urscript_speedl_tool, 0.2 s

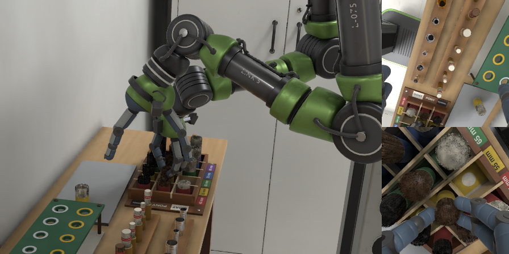R -26 614 1327, 0 100 0, 72 0 -69, 21, tips 0 -19 145, 12 19 146, -12 19 146. L -57 452 1043, 0 100 0, -99 0 -13, 126, tips 0 75 145, 12 -74 147, -12 -74 147. Base. Camera 675, 2 36 93, 100 -5 0

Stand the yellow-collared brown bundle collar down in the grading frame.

speedl(in_tool([0.000, 0.000, 0.000, 0.00, 0.00, 0.00]), a=5) # right
rq_move(242) # right
set_thumb([0.000, -0.012, 0.005]) # right
set_index([0.000, 0.000, 0.000]) # right
set_middle([0.000, 0.009, 0.003]) # right
speedl(in_tool([0.000, 0.000, 0.000, 0.00, 0.00, 0.00]), a=5) # left
rq_move(0) # left
set_thumb([0.000, 0.000, 0.000]) # left
set_index([0.000, 0.000, 0.000]) # left
set_middle([0.000, 0.000, 0.000]) # left
set_base([0.000, 0.000, 0.00])
